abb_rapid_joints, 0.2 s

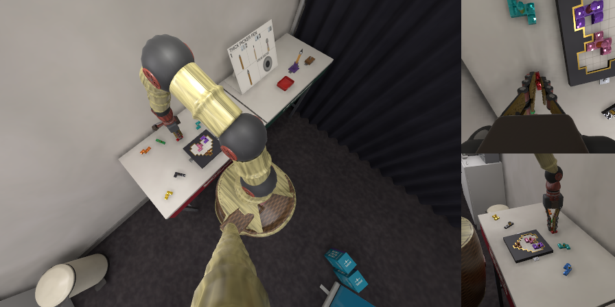R joints -8 23 34 93 0 30 109, 571 73 32, 0 0 -100, -98 19 0, 11. Torso joints 246. Camera 20 154 892, 26 -25 -93, -69 -73 0
MoveAbsJ [-7.6,23.0,34.2,92.7,0.1,30.0,108.6], vmax, fine, tool0;
g_MoveTo 10.9;
Set_torso [246.2];

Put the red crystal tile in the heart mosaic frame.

MoveAbsJ [-7.5,21.8,33.7,93.3,0.1,31.0,108.5], vmax, fine, tool0;
g_MoveTo 0.2;
